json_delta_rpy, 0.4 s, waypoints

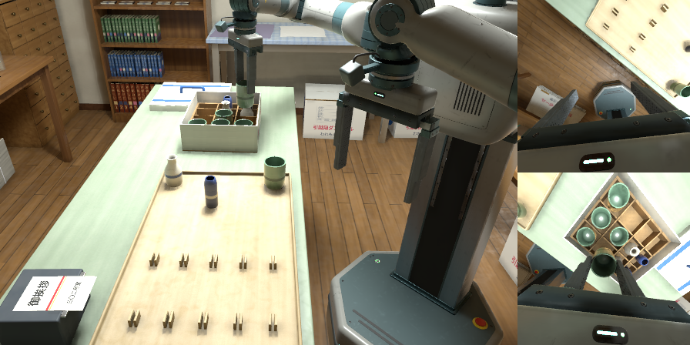R 269 -580 169, 0 -1 -100, -19 -98 1, 57. L 550 66 257, 0 0 -100, 0 -100 0, 128. Base. Camera 1094 366 632, -58 -62 -53, -73 68 0

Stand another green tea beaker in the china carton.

{"right": {"position": {"x": 0.8, "y": 0.2, "z": -39.7}, "rotation": {"roll": 0.2, "pitch": -0.1, "yaw": 0.0}, "grip": 0.37}, "left": {"position": {"x": 0.2, "y": 0.3, "z": -0.2}, "rotation": {"roll": -0.1, "pitch": 0.0, "yaw": 0.0}}, "base": {"forward": 0.1, "left": 0.1, "turn_left": 0.0}}
